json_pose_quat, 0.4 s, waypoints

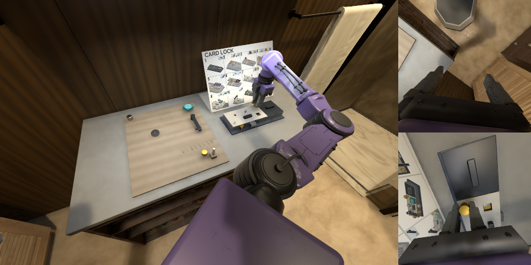R 229 -733 67, 0 0 -100, -82 57 0, 24. L 408 190 228, 0 0 -100, 0 100 0, 94. Base. Head -53 49. Camera 97 -62 548, 39 -52 -76, -80 -60 0
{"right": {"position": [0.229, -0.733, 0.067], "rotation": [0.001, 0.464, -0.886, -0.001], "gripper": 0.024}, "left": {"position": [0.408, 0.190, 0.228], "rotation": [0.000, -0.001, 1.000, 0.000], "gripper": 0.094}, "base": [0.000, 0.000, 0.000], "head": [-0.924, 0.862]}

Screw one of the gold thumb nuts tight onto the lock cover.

{"right": {"position": [0.228, -0.733, 0.067], "rotation": [0.000, -0.024, -1.000, -0.002], "gripper": 0.000}, "left": {"rotation": [0.001, -0.001, 1.000, 0.000]}}
